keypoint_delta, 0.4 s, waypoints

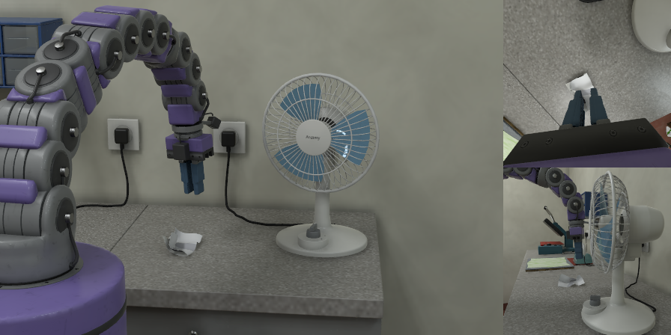R -129 504 1835, 8 100 5, 88 -5 -47, 15. Base. Camera 638, 0 24 97, 100 0 0

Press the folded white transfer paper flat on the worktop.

R506559463478498484454504502
